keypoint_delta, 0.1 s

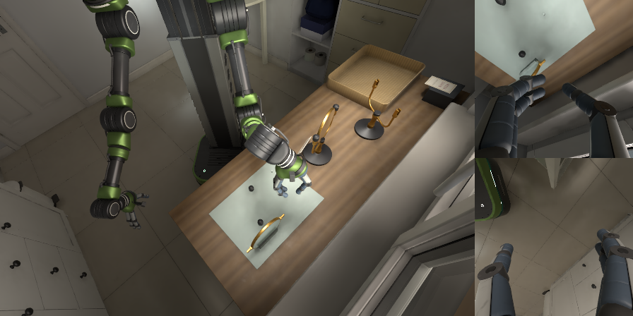R -580 956 369, 0 100 0, -11 0 -99, 126, tips 0 -75 146, 12 74 147, -12 74 147. L 84 696 312, 5 98 -19, 100 -6 -5, 25, tips 0 22 145, 12 -21 146, -12 -21 146. Base. Camera 946, -11 83 54, 99 13 0

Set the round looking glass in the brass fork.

R500500500500500500500500500 L461522450490505515489503550t500500500i500500500m500500500 B500500500
